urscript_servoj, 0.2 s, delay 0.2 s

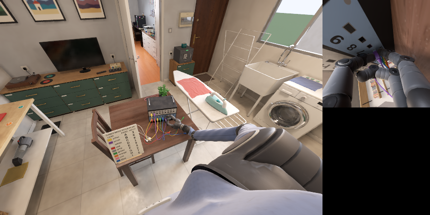R joints 12 54 -60 71 39 26 -79, 766 -516 817, 92 39 -4, -25 52 -81, 0, tips 0 -12 169, 15 11 175, -15 -25 119. Torso joints 916. Base. Camera 124 -55 1736, 61 -39 -69, -54 -84 0
servoj([0.2129, 0.9467, -1.0539, 1.2392, 0.6839, 0.4486, -1.3766])
rq_move(255)
set_thumb([0.000, -0.012, 0.169])
set_index([0.015, 0.011, 0.175])
set_middle([-0.015, -0.025, 0.119])
set_torso([0.916])
set_base([0.000, 0.000, 0.0000])

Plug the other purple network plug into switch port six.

servoj([0.2133, 0.9454, -1.0542, 1.2379, 0.6831, 0.4500, -1.3764])
rq_move(251)
set_thumb([0.000, -0.028, 0.167])
set_index([0.015, 0.024, 0.176])
set_base([0.000, 0.000, -0.0003])
